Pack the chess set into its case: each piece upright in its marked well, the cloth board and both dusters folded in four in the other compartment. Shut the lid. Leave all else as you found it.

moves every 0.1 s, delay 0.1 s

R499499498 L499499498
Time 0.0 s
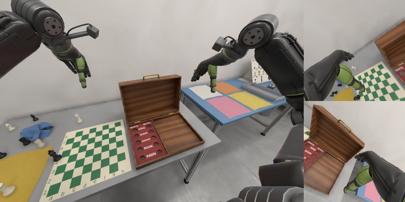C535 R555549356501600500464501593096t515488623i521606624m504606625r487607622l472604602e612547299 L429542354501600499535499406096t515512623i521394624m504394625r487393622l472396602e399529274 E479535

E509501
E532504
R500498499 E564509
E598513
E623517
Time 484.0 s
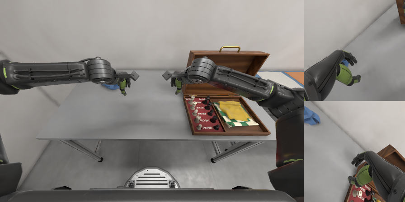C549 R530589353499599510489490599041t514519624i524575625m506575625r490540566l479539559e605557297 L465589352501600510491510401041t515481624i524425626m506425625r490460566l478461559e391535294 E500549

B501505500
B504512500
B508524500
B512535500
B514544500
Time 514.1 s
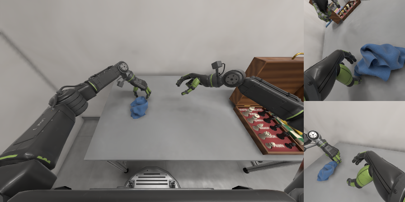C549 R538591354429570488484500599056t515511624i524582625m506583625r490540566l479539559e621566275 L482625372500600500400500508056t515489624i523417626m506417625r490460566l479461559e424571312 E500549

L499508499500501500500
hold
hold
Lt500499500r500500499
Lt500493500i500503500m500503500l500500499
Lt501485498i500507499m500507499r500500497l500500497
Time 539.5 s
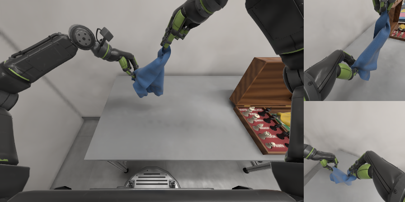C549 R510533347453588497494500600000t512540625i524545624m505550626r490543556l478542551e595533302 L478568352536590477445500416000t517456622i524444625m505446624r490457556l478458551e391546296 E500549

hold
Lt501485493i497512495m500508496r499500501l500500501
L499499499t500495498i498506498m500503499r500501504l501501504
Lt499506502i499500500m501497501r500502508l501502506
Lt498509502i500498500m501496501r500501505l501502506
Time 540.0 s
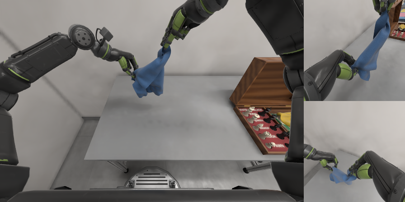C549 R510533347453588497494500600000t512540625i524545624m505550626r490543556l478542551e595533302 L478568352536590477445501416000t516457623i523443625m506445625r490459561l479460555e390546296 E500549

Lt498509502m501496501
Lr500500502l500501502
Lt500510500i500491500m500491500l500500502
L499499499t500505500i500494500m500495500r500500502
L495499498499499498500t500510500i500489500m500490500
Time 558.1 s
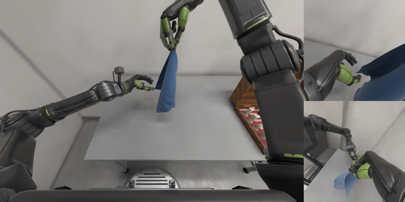C549 R515533343500594466400500501000t512540625i524545624m505551626r490543556l478542551e572532312 L499585355591541509510500400040t515481624i523426625m507426625r490460566l479461560e392578291 E500549

L515505500
L512505500t500499500
L509503500
hold
hold
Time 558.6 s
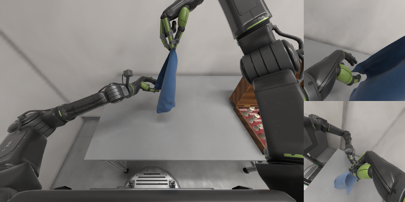C549 R515533342500594466400500501000t512540625i524545624m505551626r490543556l478542551e572532312 L505588356591541509509500400038t516480624i523427625m507427625r490460566l479461560e396581293 E500549

L500499499
hold
hold
hold
hold
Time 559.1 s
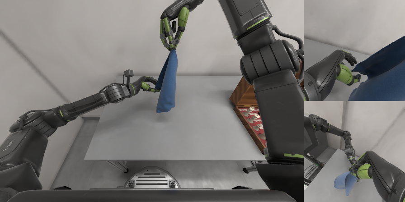C549 R515533342500594466400500501000t512540625i524545624m505551626r490543556l478542551e572532312 L505588356591541509510500400038t516480624i523427625m507427625r490460566l479461560e396581293 E500549

hold
hold
hold
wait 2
Lt500495499i500503499m500503499l500500499
L501499499t499498500i500502500m500502500l500501500
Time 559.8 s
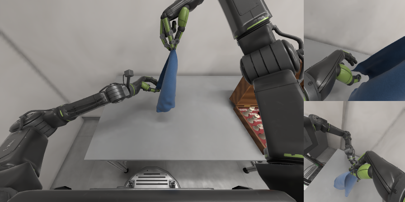C549 R515533342500594466400500501000t512540625i524545624m505551626r490543556l478542551e572532312 L505588356591541509509500400036t516479624i523428625m507428625r490460566l479461560e396581293 E500549

Lt500494499i500503500m500503499r500500499l500500499
Lt500498500m500503500r500500501l501500500
Lt500497500m500502500r500499500
L501499499t500490498i500505499m500505499r500499498l500500498
L502500499t500497500i500504500m500504500r499500500l500500501
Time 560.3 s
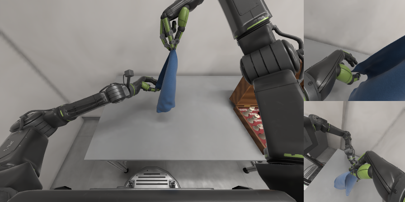C549 R515533342500594466400500501000t512540625i524545624m505551626r490543556l478542551e572532312 L505588356591541509509500400025t515472624i523432625m507432625r490459565l479461559e397581293 E500549

Lt500499501i500503501m500504501r500500501l500500501
Lt500503501i500499501m500499501
Lt501491498i500504499m500504499r500500498l500500498
Lt500499500i500503500m500502500r500501500l500500499
L501499499t500492498i499506499m500506499r500500499l500500499
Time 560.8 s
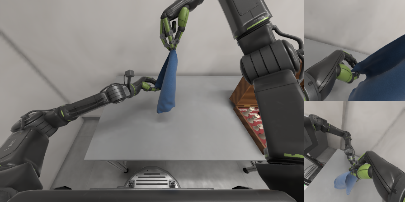C549 R515533342500594466400500501000t512540625i524545624m505551626r490543556l478542551e572532312 L506589356591541509509500400014t516466623i523437625m507437625r490460565l479461558e397581294 E500549

Lt499501501i500501500m500501500r500500501l500500501
Lt501491497i500505498m499505498r500499499l500500499
Lt500502501i501500500m500501500r500500501l500500501
Lt500505502i500498501m500498501
Li500497501
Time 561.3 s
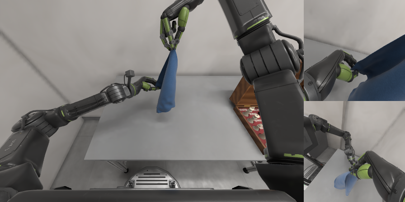C549 R515533342500594466400500501000t512540625i524545624m505551626r490543556l478542551e572532312 L506589356591541509509500400011t516465624i524439625m506440624r490460566l478461559e397582294 E500549

hold
Lt500498500i500502500m500502500
Lt500494499i500502500m500502500
Lt500496499
Lt500496499i500501500m500501500
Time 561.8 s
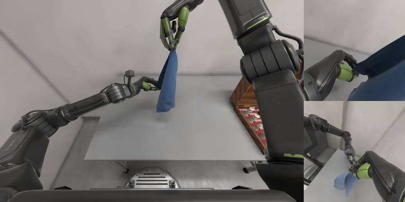C549 R515533342500594466400500501000t512540625i524545624m505551626r490543556l478542551e572532312 L506589356591541509509500400009t515464624i523440625m506440625r490460566l478461560e397582294 E500549

Lt501490497i499505499m500505498r500500498l501500498
Lt500501500i501500500m500501500r499500500l501500500
Lt500494498i500504499m500504499r500500499l500500499
Lt501487495i499507497m499507497r500500497l500500498
Lt502481492i498510496m499509495
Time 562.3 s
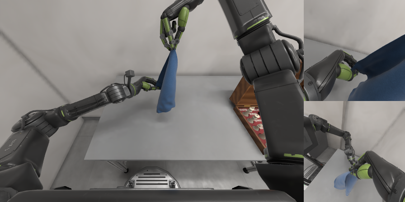C549 R515533342500594466400500501000t512540625i524545624m505551626r490543556l478542551e572532312 L506589356591541509509500400000t516458622i523444624m506444624r490460564l478461558e397582294 E500549

Lt502482492m499509496r500500497l501499497
Li498509497m500509496r500500497
Ll501499498
Lr500500497l500500498
Lt501483492i499510496m500508496l500500498
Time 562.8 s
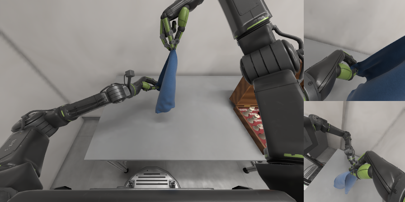C549 R515533342500594466400500501000t512540625i524545624m505551626r490543556l478542551e572532312 L506589356591541509509500400000t517456622i523444624m506446624r490460560l479460554e397582294 E500549

Lr500499497l500500498
Ll500499498
hold
R501499498e502496499 L498497498r500499499l500499499
R503498496501498500500e505494497 L495495495500501502500
